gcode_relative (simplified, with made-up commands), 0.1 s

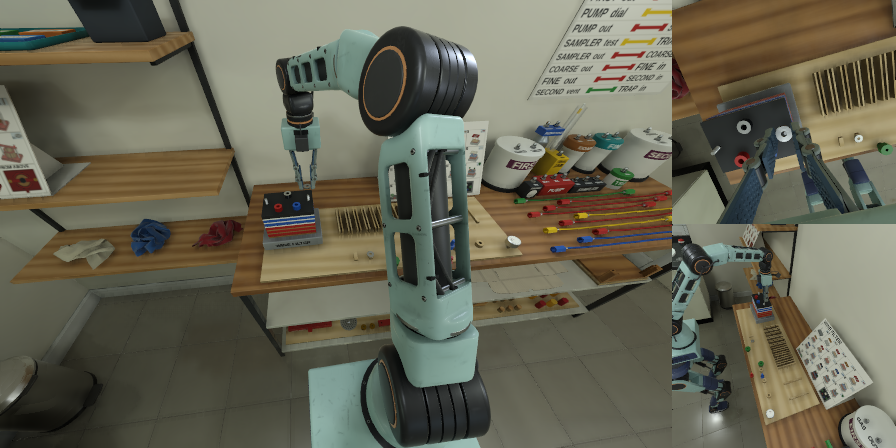R 575 136 226, 1 1 -100, -2 -100 -1, 23. Base. Camera -1 124 638, 68 -9 -73, -14 -99 0

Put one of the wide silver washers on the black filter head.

G91 G1 X-1.5 Y0.2 Z-2.0 A0.0 B0.0 C0.0 S0.0
